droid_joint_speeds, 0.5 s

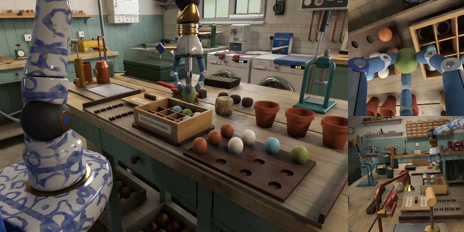R joints -16 15 -59 97 4 79 -67, 365 -244 193, -14 -8 -99, 91 39 -16, 33, tips 0 -24 146, 21 12 147, -21 12 147. Torso joints 483. Base. Camera -300 -538 386, 83 43 -36, 46 -89 -2

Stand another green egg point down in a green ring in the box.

[-0.14, 0.08, 0.06, 0.42, 0.09, -0.45, 0.05, 0.87, 0.000, 0.000, 0.000, 0.000, 0.000, 0.000, 0.000, 0.000, 0.000, 0.003, 0.000, 0.000, 0.000]
